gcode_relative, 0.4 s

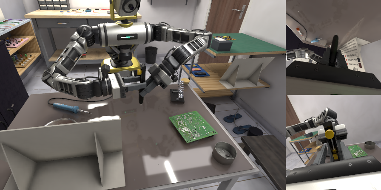R 500 -43 925, 0 100 0, 100 0 0, 44. L 501 -38 880, 0 -74 -67, 100 -1 0, 21. Base. Camera 1020 -217 1242, -78 27 -57, 31 95 3

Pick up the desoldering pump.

T1 G91 G1 X0.4 Y-37.9 Z0.3
T2 G91 G1 X0.0 Y0.0 Z0.0 A0.0 B0.0 C0.0 S0.0
